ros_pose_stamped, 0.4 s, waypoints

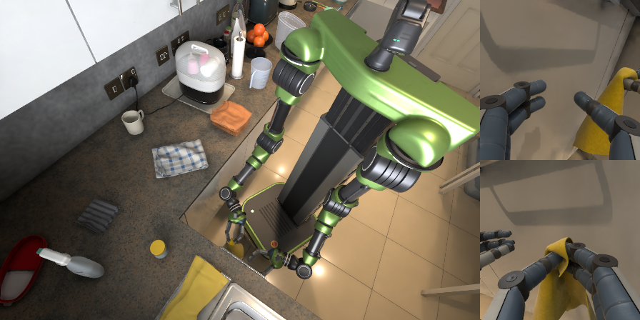R 472 60 736, 67 72 -16, 72 -69 -6, 0, tips 0 -4 145, 12 3 147, -12 4 147. L 445 194 726, 95 -30 -8, -29 -95 7, 34, tips 0 26 145, 12 -25 147, -12 -25 147. Base. Camera 678 267 1903, -35 -42 -84, -84 53 9
right_pose: {position: {x: 0.4715, y: 0.0603, z: 0.7361}, orientation: {x: -0.707, y: -0.281, z: -0.586, w: 0.278}}
right_gripper: {position: 0.0000}
right_thumb: {thumb_x: 0.0000, thumb_y: -0.0041, thumb_z: 0.1451}
right_index: {index_x: 0.0115, index_y: 0.0031, index_z: 0.1465}
right_middle: {middle_x: -0.0115, middle_y: 0.0044, middle_z: 0.1472}
left_pose: {position: {x: 0.4448, y: 0.1945, z: 0.7263}, orientation: {x: 0.730, y: -0.086, z: 0.666, w: 0.125}}
left_gripper: {position: 0.0343}
left_thumb: {thumb_x: 0.0000, thumb_y: 0.0262, thumb_z: 0.1454}
left_index: {index_x: 0.0115, index_y: -0.0251, index_z: 0.1467}
left_middle: {middle_x: -0.0115, middle_y: -0.0254, middle_z: 0.1469}
base: {forward: 0.0000, left: 0.0000, turn_left: 0.000}

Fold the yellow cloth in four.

right_pose: {position: {x: 0.4715, y: 0.0610, z: 0.7414}, orientation: {x: -0.707, y: -0.281, z: -0.586, w: 0.278}}
right_thumb: {thumb_x: 0.0000, thumb_y: 0.0239, thumb_z: 0.1260}
right_index: {index_x: 0.0115, index_y: -0.0196, index_z: 0.1331}
right_middle: {middle_x: -0.0115, middle_y: -0.0207, middle_z: 0.1326}
left_pose: {position: {x: 0.4457, y: 0.1947, z: 0.7316}, orientation: {x: 0.730, y: -0.086, z: 0.666, w: 0.125}}
left_gripper: {position: 0.0339}
left_thumb: {thumb_x: 0.0000, thumb_y: 0.0258, thumb_z: 0.1455}
left_index: {index_x: 0.0115, index_y: -0.0254, index_z: 0.1472}
left_middle: {middle_x: -0.0115, middle_y: -0.0258, middle_z: 0.1462}
